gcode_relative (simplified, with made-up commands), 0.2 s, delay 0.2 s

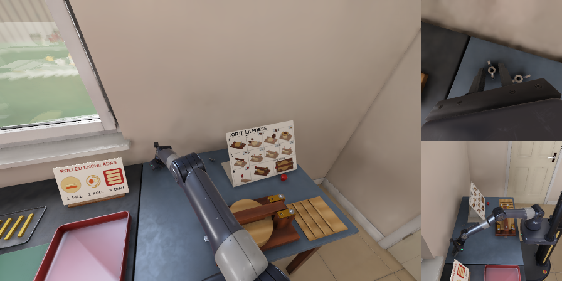R 793 276 819, 47 33 -82, 58 -82 0, 32. Base. Camera 26 133 1566, 76 -20 -61, -25 -97 0

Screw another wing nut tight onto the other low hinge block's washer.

G91 G1 X-0.4 Y0.0 Z-0.6 A0.5 B-0.1 C0.0 S7.6
